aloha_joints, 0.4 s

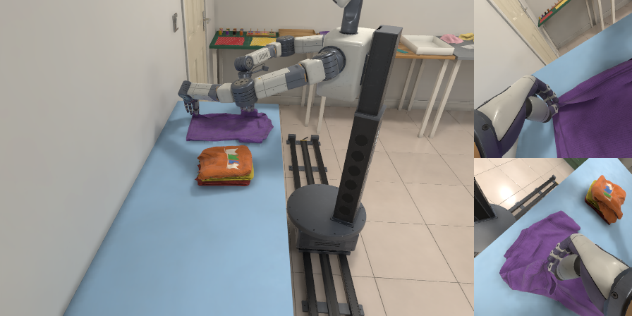R joints 81 -10 -92 69 100 -77 -45, 424 179 86, 8 -31 -95, -53 79 -31, 0, tips 15 43 122, 20 57 125, 4 53 124, -12 52 121, -27 53 109. L joints 69 41 -78 50 122 -56 -64, 684 287 38, 2 -15 -99, -56 82 -13, 0, tips 16 -44 122, 21 -57 125, 4 -55 124, -13 -53 122, -28 -55 109. Torso joints 653. Base. Camera -302 1575 816, 42 -72 -55, -86 -50 1
[1.212, 0.722, -1.365, 0.874, 2.124, -0.971, -1.113, 0.00, 0.016, -0.044, 0.122, 0.021, -0.057, 0.125, 0.004, -0.055, 0.124, -0.013, -0.053, 0.122, -0.028, -0.055, 0.109, 1.420, -0.180, -1.604, 1.197, 1.739, -1.340, -0.778, 0.00, 0.015, 0.043, 0.122, 0.020, 0.057, 0.125, 0.004, 0.053, 0.124, -0.012, 0.052, 0.121, -0.027, 0.053, 0.109, 0.653, 0.000, 0.000, 0.000]

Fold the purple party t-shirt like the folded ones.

[1.208, 0.725, -1.362, 0.876, 2.125, -0.970, -1.117, 0.00, 0.017, -0.050, 0.119, 0.021, -0.052, 0.123, 0.004, -0.054, 0.123, -0.013, -0.053, 0.122, -0.028, -0.056, 0.109, 1.413, -0.199, -1.618, 1.190, 1.721, -1.333, -0.769, 0.00, 0.016, 0.051, 0.119, 0.020, 0.049, 0.122, 0.004, 0.053, 0.123, -0.012, 0.052, 0.121, -0.027, 0.054, 0.109, 0.653, 0.000, 0.000, 0.000]
